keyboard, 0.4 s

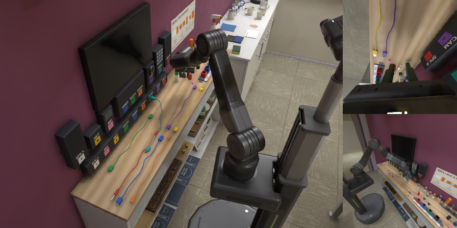R 77 969 1420, 0 90 43, -100 -1 2, 32. Base. Camera 1113, 0 67 74, 100 0 0

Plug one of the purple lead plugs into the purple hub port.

> d41 f24 w31 e15
